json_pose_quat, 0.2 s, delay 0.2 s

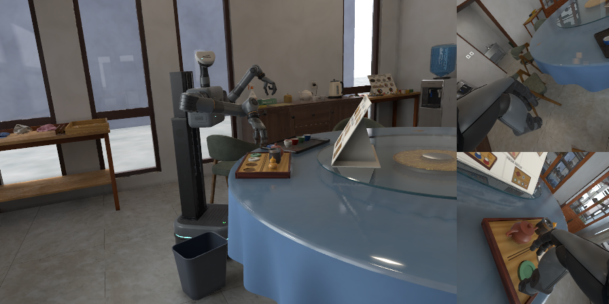R 466 -362 847, -8 -6 -100, 58 -81 0, 66, tips 17 6 124, 27 88 125, 6 88 125, -13 40 66. L 375 554 1047, 0 0 -100, -99 -11 0, 22, tips 17 -28 123, 25 -66 125, 6 -66 124, -13 -40 67. Base. Camera 820 -2041 1212, -29 93 -23, 96 29 -7
{"right": {"position": [0.466, -0.362, 0.847], "rotation": [0.014, 0.951, 0.304, -0.047], "gripper": 0.066, "thumb": [0.017, 0.006, 0.124], "index": [0.027, 0.088, 0.125], "middle": [0.006, 0.088, 0.125], "ring": [-0.013, 0.040, 0.066]}, "left": {"position": [0.375, 0.554, 1.047], "rotation": [0.002, 0.746, -0.666, -0.002], "gripper": 0.022, "thumb": [0.017, -0.028, 0.123], "index": [0.025, -0.066, 0.125], "middle": [0.006, -0.066, 0.124], "ring": [-0.013, -0.040, 0.067]}, "base": [0.000, 0.000, 0.000]}

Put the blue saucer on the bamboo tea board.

{"right": {"position": [0.481, -0.249, 0.843], "rotation": [0.010, 0.882, 0.460, -0.100], "thumb": [0.016, 0.006, 0.124], "middle": [0.006, 0.089, 0.125]}, "left": {"position": [0.375, 0.554, 1.046], "middle": [0.006, -0.067, 0.124]}}
